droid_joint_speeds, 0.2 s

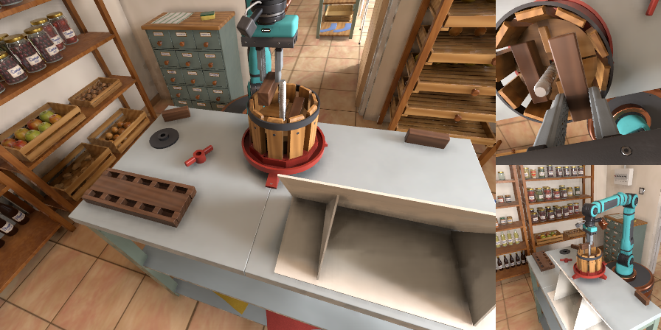R joints 4 -1 93 0 87 -160, 650 -41 231, 0 0 -100, -41 -91 0, 26. Camera 1179 -123 508, -68 0 -74, 11 99 -10

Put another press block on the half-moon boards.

[0.00, 0.00, 0.00, 0.00, 0.00, 0.00, 0.79]
